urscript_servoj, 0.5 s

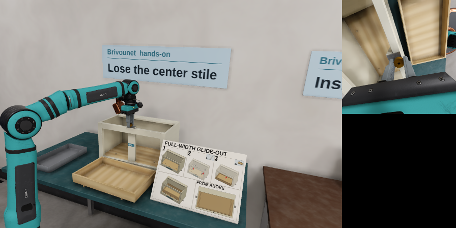R joints 32 -1 85 0 96 -106, 553 -305 290, 0 0 -100, -96 27 0, 24. Base. Camera -608 -729 687, 96 15 -26, 16 -99 4
servoj([0.5571, -0.0180, 1.4861, 0.0029, 1.6695, -1.8553])
rq_move(199)
set_base([0.000, 0.000, 0.0000])

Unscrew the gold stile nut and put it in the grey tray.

servoj([0.5587, -0.0172, 1.4770, 0.0048, 1.6802, -1.9928])
rq_move(255)
set_base([0.000, 0.000, 0.0001])
